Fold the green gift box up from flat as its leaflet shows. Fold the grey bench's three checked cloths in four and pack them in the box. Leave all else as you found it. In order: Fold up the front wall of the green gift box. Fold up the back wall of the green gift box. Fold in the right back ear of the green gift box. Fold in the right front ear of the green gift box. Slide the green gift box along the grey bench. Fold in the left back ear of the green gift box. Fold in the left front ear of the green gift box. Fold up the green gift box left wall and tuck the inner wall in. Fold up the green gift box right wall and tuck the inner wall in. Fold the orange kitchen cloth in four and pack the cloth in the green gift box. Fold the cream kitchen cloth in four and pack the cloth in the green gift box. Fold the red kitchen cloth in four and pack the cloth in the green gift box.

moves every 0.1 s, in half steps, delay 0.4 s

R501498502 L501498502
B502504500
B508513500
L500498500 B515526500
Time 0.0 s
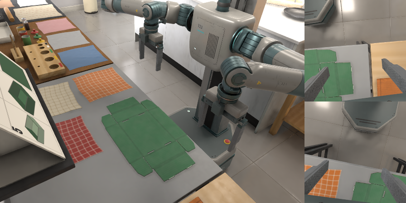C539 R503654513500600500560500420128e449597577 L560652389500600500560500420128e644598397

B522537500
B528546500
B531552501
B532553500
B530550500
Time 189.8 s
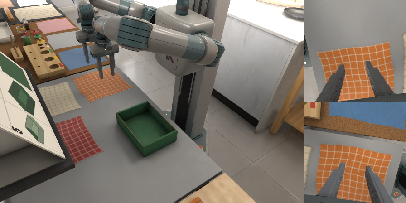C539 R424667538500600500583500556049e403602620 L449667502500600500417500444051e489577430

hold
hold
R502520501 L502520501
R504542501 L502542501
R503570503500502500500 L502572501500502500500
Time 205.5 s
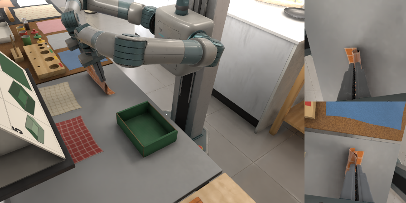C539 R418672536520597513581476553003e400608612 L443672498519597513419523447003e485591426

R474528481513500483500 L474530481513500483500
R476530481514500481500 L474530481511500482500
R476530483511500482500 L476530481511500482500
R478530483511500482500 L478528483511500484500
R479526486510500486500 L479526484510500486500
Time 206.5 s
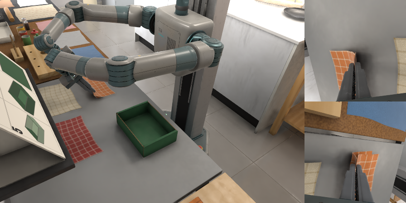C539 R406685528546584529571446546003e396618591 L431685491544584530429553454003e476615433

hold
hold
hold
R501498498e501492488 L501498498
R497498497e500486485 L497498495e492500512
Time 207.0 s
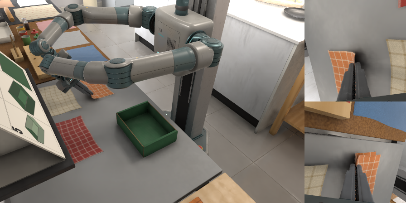C539 R404687527548582531569442544003e396620587 L429687489548582532432557455003e475619436

R491498494e501484480 L492498492e490502514
R488498491e500486477 L488498491e493502519
R486498490e501492475 L486500490e490506520
R486498490 L488500491
R490498491 L490498491
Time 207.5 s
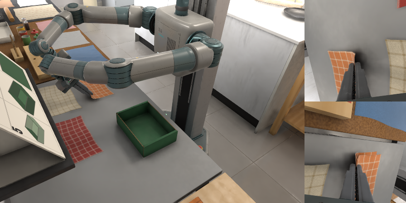C539 R404687526548582531569443544003e396618586 L428687489548582531432557455003e474619436

R493498494 L494496492
R497498495 L497498495
hold
hold
R502498501
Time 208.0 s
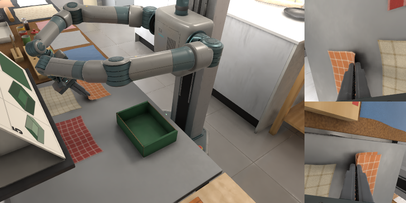C539 R400687524548582531569443544003e396616583 L425688487548582532432557455003e473619439

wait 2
R502496501500500500517 L502496499500500500517
R502494501500500500519 L502494499500500500519
R501490498 L501490498
R497484495 L499484498
R492474492 L492474492
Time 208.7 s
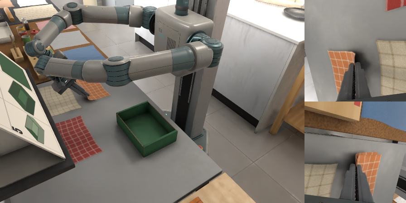C539 R400687524548582531569443544004e396616582 L424688487548582531432557455003e473619439

R485464488e503476474 L485464488
R476452483e505458460 L476454483
R472448480e508450457 L474448481
R479460484e506464462 L481460485
R492476492
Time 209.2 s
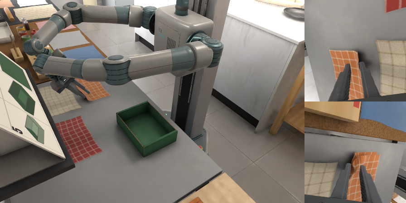C539 R399685523548582531569443544022e396616581 L423685486548582531432557455022e472618440

hold
hold
hold
R490490491496500505504 L503494503496494501503
R474482481493502511509 L502488507491486502505
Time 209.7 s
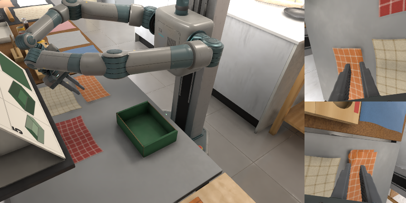C539 R394677520548582531569443544022e398607576 L419677483548582532432557455022e470614445

R457472468488502520500 L503482513486478505500
R449466459485504525507 L502478517482470505503
R442464453482504528500e508468488 L501478521478466506500
R440468455481504530504e507468489 L502478521476462506503e514452485
R443478458481504530500 L502480523475462508500
R451488460484502529500 L502484523473460507503
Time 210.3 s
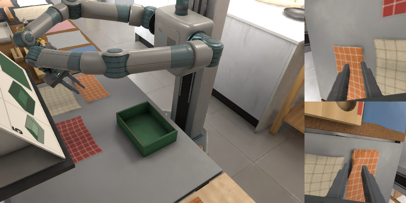C539 R390675518544585528572447546031e398606575 L419676484545584531434555448027e471612443

R457496461485502525500 L502486523475460508500
R459500462488502522504 L502490521476460506503
R462504465488502520500 L504492522476460506500
R466504466489502518500 L506494524476460506503
R469504469489502518500 L505496528477460508500e503456519
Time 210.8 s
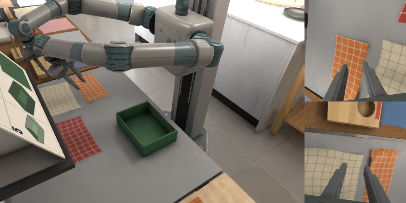C539 R378669508526595515582470549042e399599574 L418672488533591526449540424036e475602439

R475502470489502518504 L507500529479458507500e503460519
R480502476490502520500 L506504533483456508500e503464519
R484500481491500518500e500492506 L507508535486454506504e503470519
R491500487492500514500 L508512539487456509500
R495498495494500509500 L510516540487456509500
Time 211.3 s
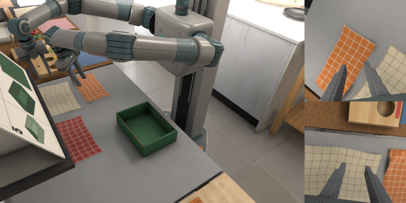C539 R369670501513599507586486550046e399599573 L418671494523596516473522406042e476592440

L510520540489456509500
L510524538490454508504
L511526536490454508500e493476540
L510528532488454507500
R504498499 L507528527487454509500
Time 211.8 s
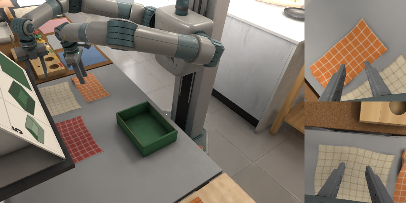C539 R366671497501600501587499550050e399598575 L419673501512599511504510401046e477584445

L505530520487456509500
L503532511490462508500
L505532505492470506503e488510520
L504534501e487528501
L502534501499492502500e486538492
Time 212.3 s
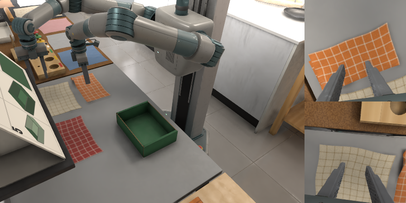C539 R366671497501600500587499550050e399598575 L421679509504600505537503407050e476578453

L502530501
L502524501
L502514501
hold
L502500499
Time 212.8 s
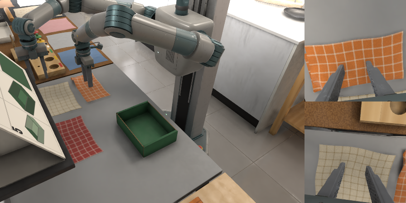C539 R366671497501600500587499550050e399598575 L421687510500600499555500416053e474579457

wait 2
L502500499
L502502499
L502504499
L502504501
L504504501500500500492
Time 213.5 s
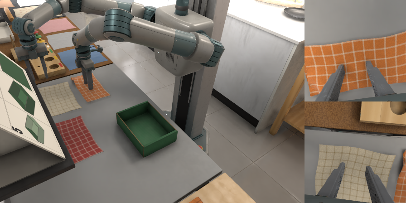C539 R366671497501600500587499550050e399598575 L421690510500600500555500416053e473581457

hold
hold
hold
L502504499500500500495
hold
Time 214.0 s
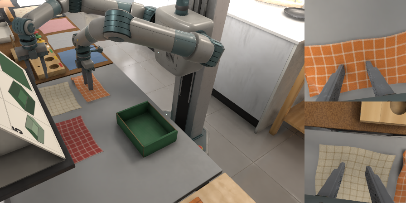C539 R366671497501600500587499550050e399598575 L421691510500600500555500416045e473582457

hold
hold
L502504499500500500493
hold
hold
hold
